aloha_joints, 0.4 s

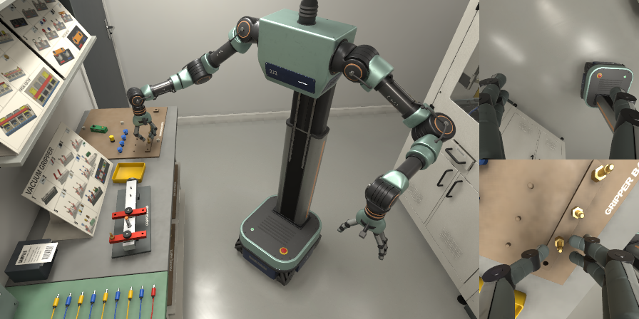R joints 19 43 54 -140 84 -10, 442 -594 62, -4 1 -100, -97 24 4, 25, tips 0 -21 145, 12 20 147, -12 20 146. L joints -13 64 100 -118 81 -81, 378 502 139, 0 0 -100, 0 -100 0, 126, tips 0 75 145, 12 -74 147, -12 -74 147. Torso joints 880. Base. Camera 1114 582 1046, -57 -48 -66, -65 76 1
[-0.234, 1.115, 1.747, -2.057, 1.418, -1.411, 1.00, 0.000, 0.075, 0.145, 0.012, -0.074, 0.147, -0.012, -0.074, 0.147, 0.332, 0.742, 0.938, -2.445, 1.463, -0.174, 0.20, 0.000, -0.021, 0.145, 0.012, 0.020, 0.147, -0.012, 0.020, 0.146, 0.880, 0.000, 0.000, 0.000]

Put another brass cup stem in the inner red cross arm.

[-0.236, 1.117, 1.748, -2.055, 1.415, -1.410, 1.00, 0.000, 0.075, 0.145, 0.012, -0.074, 0.147, -0.012, -0.074, 0.147, 0.369, 0.705, 0.835, -2.482, 1.403, -0.210, 0.11, 0.000, -0.016, 0.145, 0.012, 0.014, 0.147, -0.012, 0.015, 0.146, 0.880, 0.000, 0.000, 0.000]
